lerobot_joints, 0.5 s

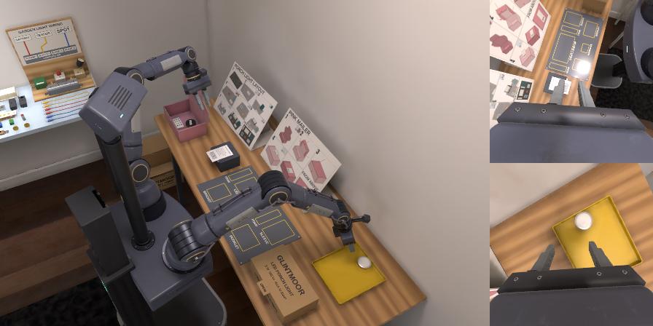R joints 8 54 -29 67 3 31 10, 635 -468 122, 32 -21 -93, -57 -82 -1, 68. L joints 10 19 -8 74 14 90 -109, 481 297 394, 1 -53 -85, -100 -1 -1, 26. Torso joints 572. Base. Camera -230 -864 1485, 43 53 -73, 79 -62 1
{"right_j1.pos": 8.0, "right_j2.pos": 54.0, "right_j3.pos": -29.1, "right_j4.pos": 67.3, "right_j5.pos": 2.6, "right_j6.pos": 31.3, "right_j7.pos": 9.9, "right_grip.pos": 62, "left_j1.pos": 10.2, "left_j2.pos": 19.4, "left_j3.pos": -8.3, "left_j4.pos": 73.8, "left_j5.pos": 14.3, "left_j6.pos": 89.8, "left_j7.pos": -108.5, "left_grip.pos": 24, "t1.pos": 571.7, "forward.pos": 0.0, "left.pos": 0.0, "turn_left.pos": 0.0}

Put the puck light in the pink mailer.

{"right_j1.pos": 19.4, "right_j2.pos": 64.1, "right_j3.pos": -24.5, "right_j4.pos": 49.6, "right_j5.pos": 3.7, "right_j6.pos": 34.2, "right_j7.pos": 3.2, "right_grip.pos": 62, "left_j1.pos": 10.2, "left_j2.pos": 19.3, "left_j3.pos": -8.3, "left_j4.pos": 73.9, "left_j5.pos": 14.3, "left_j6.pos": 89.8, "left_j7.pos": -108.5, "left_grip.pos": 24, "t1.pos": 571.8, "forward.pos": 0.0, "left.pos": 0.0, "turn_left.pos": 0.0}
